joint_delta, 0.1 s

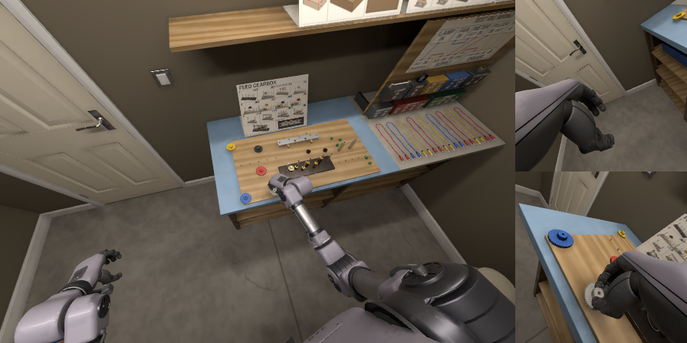R joints -3 5 96 16 -58 -17, 464 -274 38, 0 0 -100, 97 26 0, 13, tips 15 33 124, 22 62 125, 5 60 126, -12 56 122, -30 57 110. L joints -9 36 122 26 -72 19, 440 390 206, 0 0 -100, -100 0 0, 44, tips 15 -18 124, 23 -76 126, 5 -76 125, -13 -76 122, -34 -77 109. Torso joints 797. Base. Head -29 62. Camera 216 -31 871, 41 -23 -88, -49 -87 0

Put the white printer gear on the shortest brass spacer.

R489516561486457553487t501519494i499490497m500491497r500500500l500500500 L500499500500500500501t500501500i500500500m500500500r500500500l500500500 B500500500 E500499
